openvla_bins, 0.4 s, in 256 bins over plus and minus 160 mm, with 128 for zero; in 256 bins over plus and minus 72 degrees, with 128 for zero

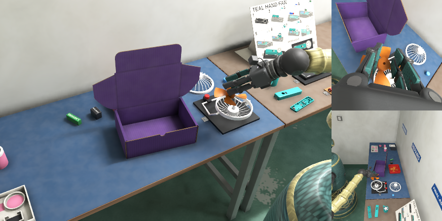R 237 -92 1182, -75 27 60, 35 -61 71, 32. Camera 905, 4 -75 -66

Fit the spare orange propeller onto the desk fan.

154 131 174 128 129 129 51
